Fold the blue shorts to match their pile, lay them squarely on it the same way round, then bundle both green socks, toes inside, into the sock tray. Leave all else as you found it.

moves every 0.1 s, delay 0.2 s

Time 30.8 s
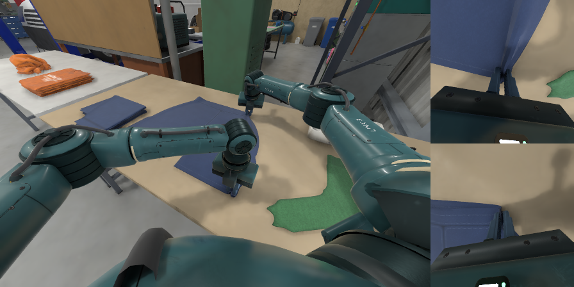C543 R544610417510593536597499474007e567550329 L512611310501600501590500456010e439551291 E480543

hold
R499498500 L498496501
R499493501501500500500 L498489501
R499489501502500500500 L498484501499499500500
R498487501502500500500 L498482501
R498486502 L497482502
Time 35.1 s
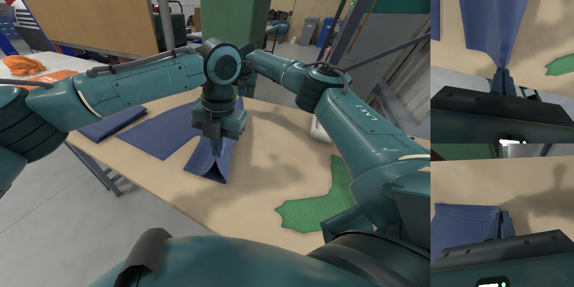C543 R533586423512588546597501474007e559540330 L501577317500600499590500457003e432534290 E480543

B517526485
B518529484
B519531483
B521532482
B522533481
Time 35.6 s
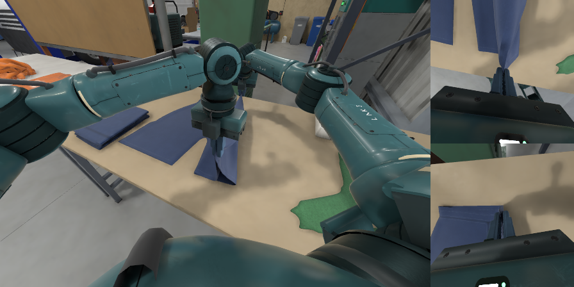C543 R533586423512588546597501474007e559540330 L501577317500600499590500457003e432534290 E480543

B523535480
B523536480
B524538479
B525539478
B525539478
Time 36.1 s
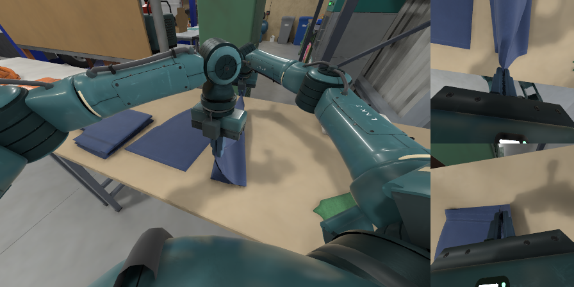C543 R533586423512588546597501474007e559540330 L501577317500600499590500457003e432534290 E480543

B525539478
B525539478
B526540477
B526540477
B526540478
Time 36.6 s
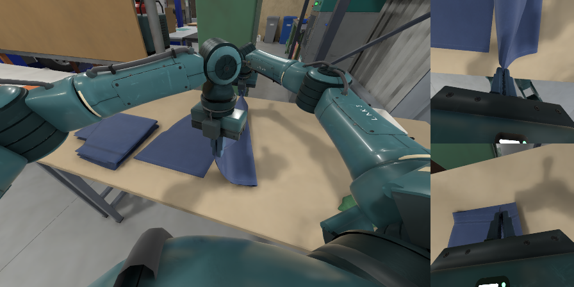C543 R533586423512588546597501475006e559540330 L501577317500600499590500457003e432534290 E480543

B525539479
B525539479
B524538479
B524537479
B523535480
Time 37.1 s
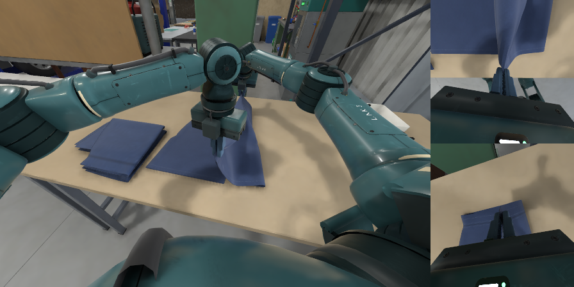C543 R533586423512588546597501474006e559540330 L501577317500600499590500457003e432534290 E480543

B522533481
B520532482
B519530483
B518529484
B517526485
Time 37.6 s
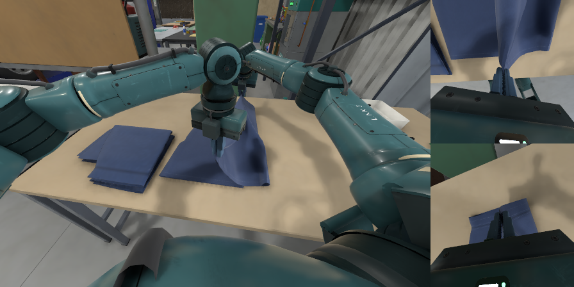C543 R533586423512588546597501474006e558540330 L501577317500600499590500457003e431534291 E480543

B516524486
B514522488
B512520489
B511517490
B509514492
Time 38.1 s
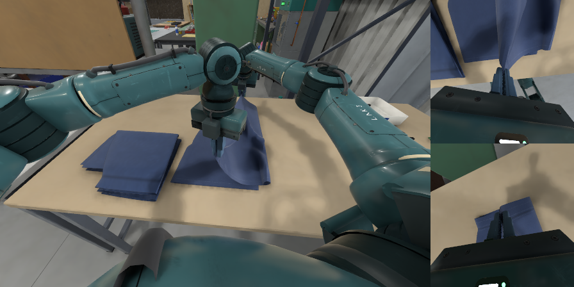C543 R533586423512588546597501474006e559540330 L501577317500600499590500457003e432534290 E480543

B507512494
B505509495
B504506497
hold
hold
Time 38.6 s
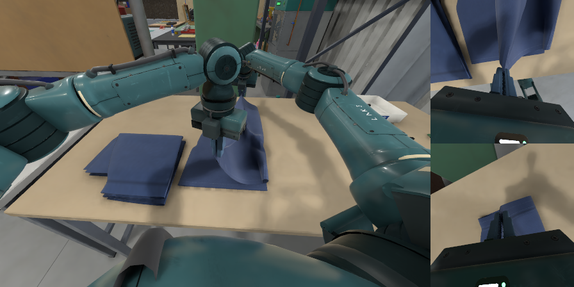C543 R533586423512588546597501474006e559540330 L501577317500600499590500457003e433534290 E480543

hold
hold
hold
hold
hold
hold
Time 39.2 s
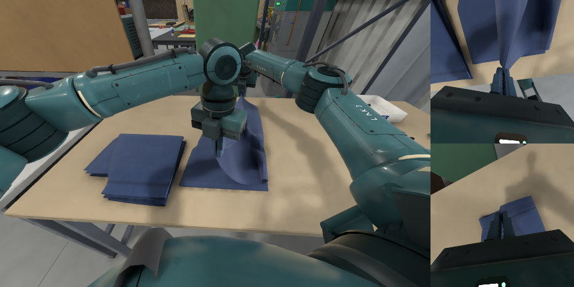C543 R533586423512588546597501474006e559540330 L501577317500600499590500457003e432534290 E480543

hold
R497503500501500498500 L494503500499498497500
R493506500501499496500 L488507500499496493500
R490507500501498495500 L485509500499496492500
R492506500501499495500 L486509500498496492500
R494507500501499495500 L487510500498495492500
R493508500501499495500 L487510500498495492500
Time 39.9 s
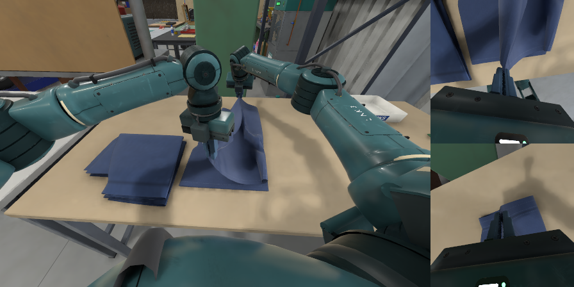C543 R531588423516587548597495476006e557541330 L496580317509600498592491461003e425538289 E480543

R493508501501499494500 L488510500498496492500
R493508500501499495500 L489511500498496492500
R494508500501498495500 L489511500499496492500
R495508500501498495500 L490511500499495492500
R494508500501499495500 L490512500498495492500
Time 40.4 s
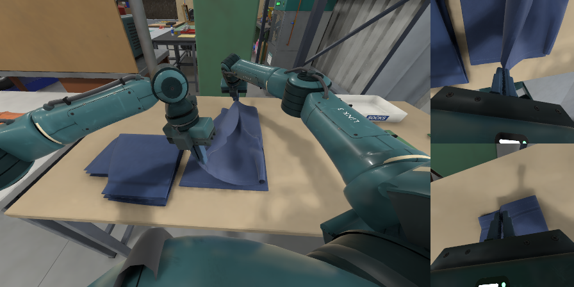C543 R527592423523584549597487478006e551543330 L490585317524597496592476470003e413546285 E480543

R494509500501499495500 L491512500498496492500
R495509500501499494500 L491512500499496492500
R496509500502499495500 L492513500499495492500
R495509500502498495500 L492514500498495492500
R496509500501498495500 L493514500498496492500
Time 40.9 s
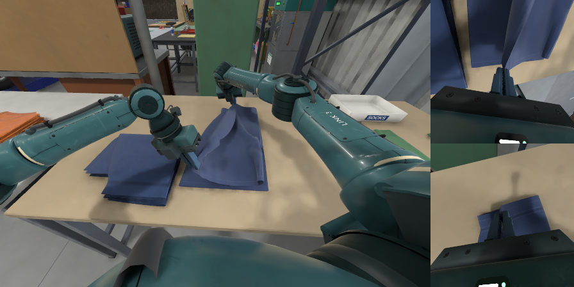C543 R524597423530581551595478480006e545545330 L485592317538592497590462478003e403555279 E480543

R495510500501499495500 L493514500499496492500
R496510500501499495500 L493515499499495492500
R496510500501499495500 L494515499498495492500
R497509500501499495500 L495514500498496493500
R498506500 L497509500499498496500
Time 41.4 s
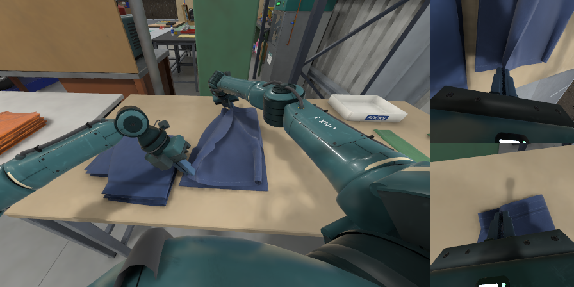C543 R522602423535576554594470482006e540549329 L481600317552585498584448487003e396565272 E480543

Le497500497
L500500500
hold
hold
hold
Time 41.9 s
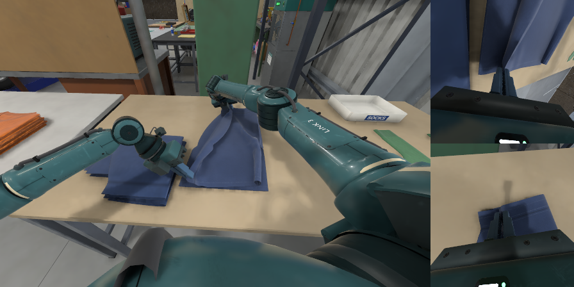C543 R521604423537575555593467482006e537551328 L480603317556583498582444490003e394568268 E480543

hold
R498504500500499499500 L497505500
R496508500 L495510501
R495509499 L495512501
R496507498 L496511501
R497505498 L497506501
R499503499500500500510 L499502500500500500511
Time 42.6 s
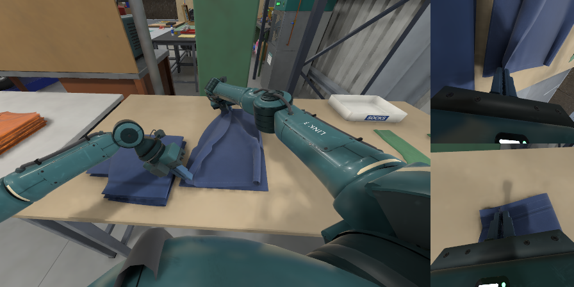C543 R520606423538575555592466483006e534552328 L479606317556583498582444490003e394570267 E480543

R500501500 L500500500
R500500500 L500499500
hold
R500499500500500500512 L500499500500500500512
R499498500 L499499500
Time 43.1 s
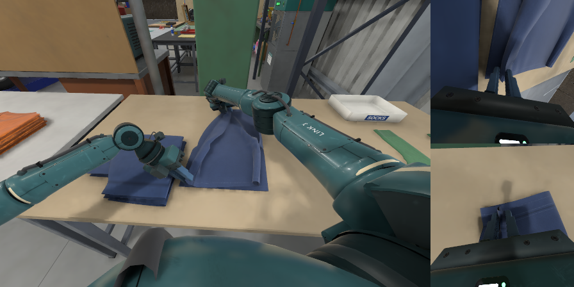C543 R519608423538574555592466483016e534553328 L478608317556583498582444490014e394570267 E480543

R497498500500500500509 L498498500500500500509
R496498500 L497497500
R495498500 L495497500
R491495499 L491494501
R488491497499500501500 L488490501500500501503
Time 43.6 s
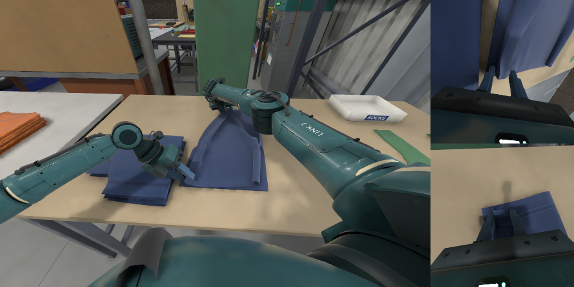C543 R518607423538574555592466483034e533553327 L477607317556583498582444490032e393570266 E480543

R489487495498502504500 L489486501501500506500
R491484493498503508503 L491484501501500513500
R493482492497503510500 L492483501500500516500
R494481492497503510500 L493482501500501517503
R492482492497503510500 L492482502501501516500
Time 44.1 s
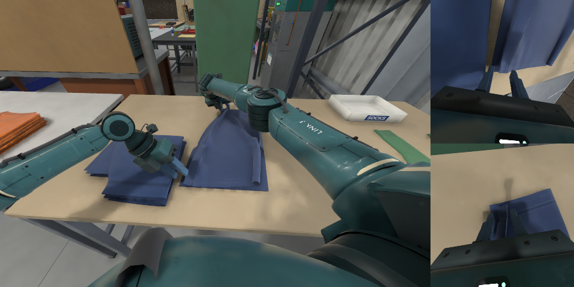C543 R513602421534578553594471482037e532549327 L472601318549587499587451489035e392564267 E480543

R492483492496504510500 L492482502501500516500
R492482492496504511500 L492481502500500516500
R493482492497503511503 L492481501500501516500
R493482492497503510500 L492481501500501516500e514472512
R493484492497503509500 L493482501501500516503
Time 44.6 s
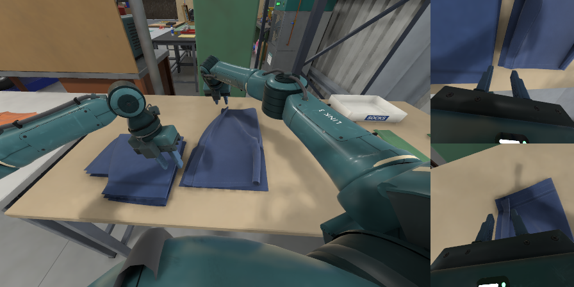C543 R509592416522586546596488477037e539542329 L468591319521598500597479489038e397551275 E480543

R495490495498502506500 L495489501500500510500
L498496501
hold
L500500500
R500500500
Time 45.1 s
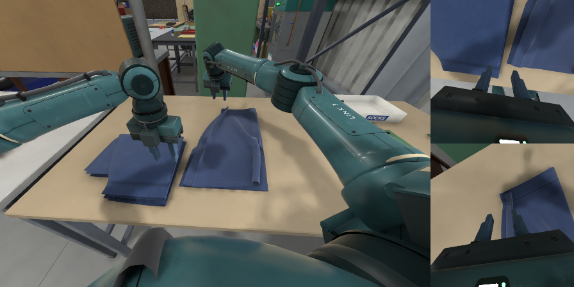C543 R506586413512590542596500473040e544539330 L465584319500600500599500488041e403541280 E480543

hold
hold
R499502495498495500500 L506504503500499500500
R498505491497489500500 L512507505500497500500
R498507490497487500500 L515508506500496500500
R498506490497487500500 L514508505500496500500
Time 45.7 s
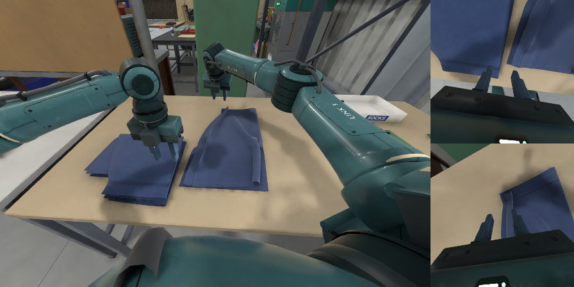C543 R506586413511590541597499476040e545539330 L466585320500600500599500488041e404542280 E480543

R497505489496486500500 L513509505500496500500
R497506489496486501500 L514509506501496500500
R497506490497487501500 L515508506501496500500
R498506490497487500500 L514508506500496500500
R497506489497487500500 L514508506500496500500
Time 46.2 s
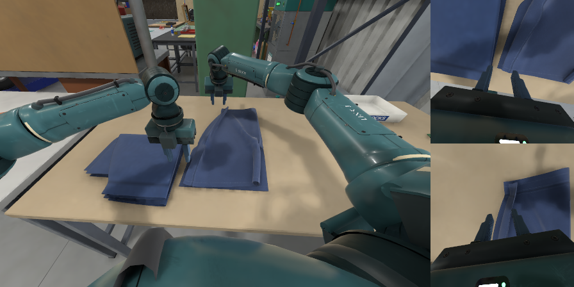C543 R504589407501593537600499501040e553541330 L473589323500600500600500496041e410544284 E480543

R497506489496487500500 L514508506500496500500
R498506489496487500500 L514508506500496500500
R498506490497488500500 L513508505500496500500
R499504494498492500500 L508505503
R499501498
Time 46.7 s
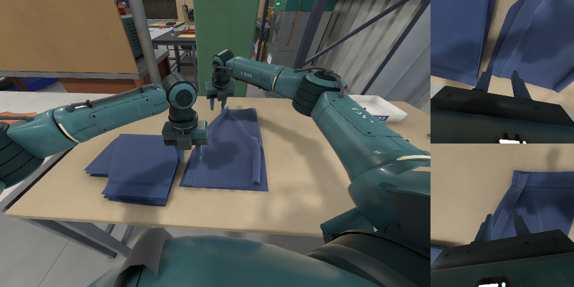C543 R503593401492595529596500527040e559543330 L481594326500600500600500504041e419546287 E480543

hold
hold
R501513501500499500506 L499512496
R501525502500497500500 L498524492
R502529502 L498528492e494513497
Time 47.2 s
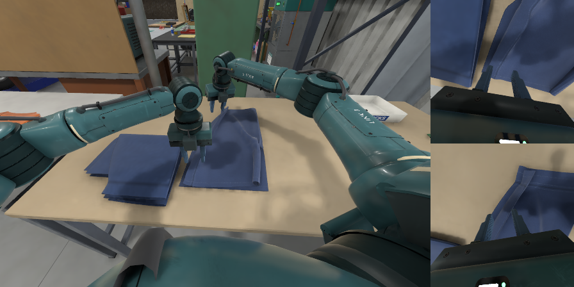C543 R503594400491596528595500532040e559543330 L483595327500600500600500505041e420546287 E480543

R501524502501499500500 L499523495e496508498
R501518501 L500518497
R500514500 L500514499
R500509500 L500510500
R500507500 L500507501
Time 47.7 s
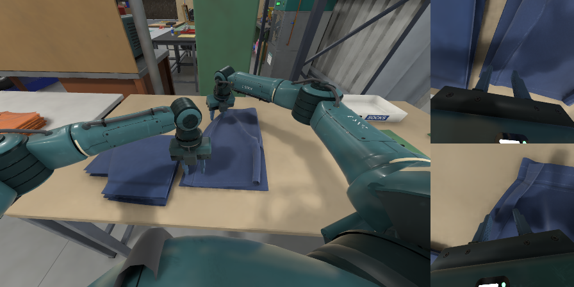C543 R503606400490595528594500535046e559549330 L482606324500600500600500505041e417551286 E480543

R500504500 L500504500
L500502500500500500497
L500500500500500500496
L500500500
L500500500500500500503
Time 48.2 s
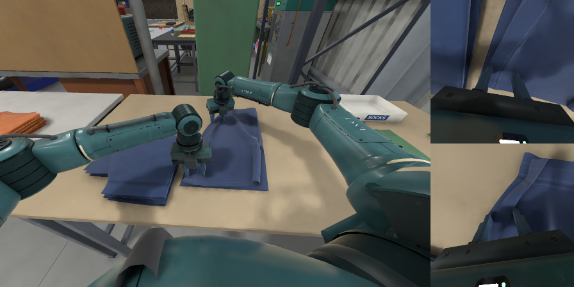C543 R503609400490595528594500535046e559550330 L482610324500600500600500505040e418553286 E480543

hold
hold
hold
R500500500500500500490 L500500500500500500490
R500500500500500500490 L500500500500500500490
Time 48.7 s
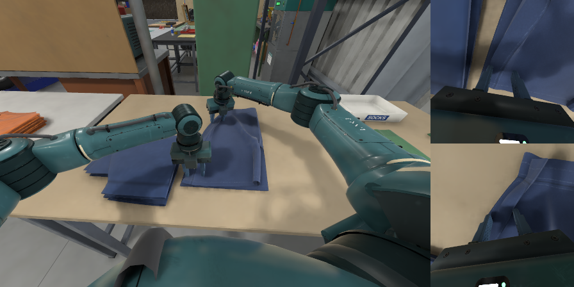C543 R503609400490595528594500535046e559550330 L482610324500600500600500505040e418553286 E480543

hold
R500500500500500500503 L500501500500500500504
R500500500500500500494 L500501500500500500497
R500500500500500500490
R500500500500500500496
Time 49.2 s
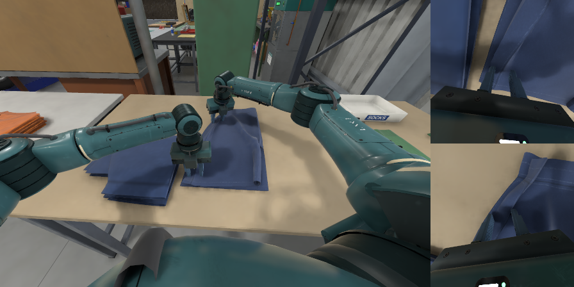C543 R503609400490595528594500535035e559550330 L482610324500600500600500505030e418553286 E480543

R500500500500500500503
hold
hold
R500500500500500500490 L500500500500500500492
R500500500500500500490
